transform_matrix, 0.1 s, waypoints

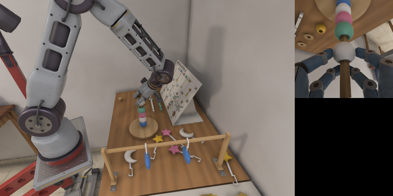R 693 56 961, -26 61 -75, -92 -39 0, 36, tips 18 -25 146, 18 27 146, -18 4 146, -18 -7 146. Base. Camera 457 -575 1382, 35 77 -53, 89 -45 -8
matrix: 0.291 -0.920 -0.261 0.693 -0.688 -0.391 0.611 0.056 -0.665 0.002 -0.747 0.961; gripper: 0.036; thumb: 0.018 -0.025 0.146; index: 0.018 0.027 0.146; middle: -0.018 0.004 0.146; ring: -0.018 -0.007 0.146
base: 0.000 0.000 0.000

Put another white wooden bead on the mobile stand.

matrix: 0.297 -0.920 -0.257 0.693 -0.703 -0.393 0.593 0.056 -0.646 0.005 -0.763 0.949; gripper: 0.022; thumb: 0.018 -0.026 0.146; index: 0.018 0.028 0.146; middle: -0.018 0.005 0.146; ring: -0.018 -0.008 0.146
